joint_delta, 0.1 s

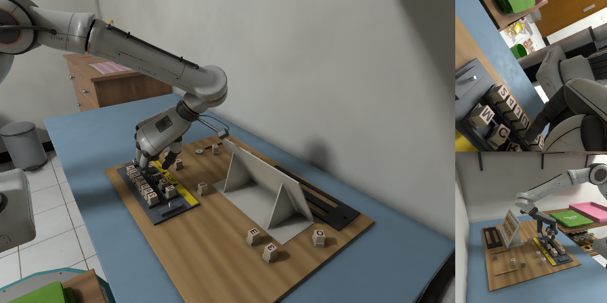R joints 22 38 78 -45 136 98, 518 -142 75, 0 43 -90, -100 -1 0, 14, tips 21 41 177, 23 91 178, 8 62 105, -14 57 94, -31 55 85. Torso joints 424. Base. Camera 295 -806 511, 51 71 -49, 81 -58 0

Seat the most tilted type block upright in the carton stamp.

R500505507515477514500t500500500i500500500m500500500r500500500l500500500
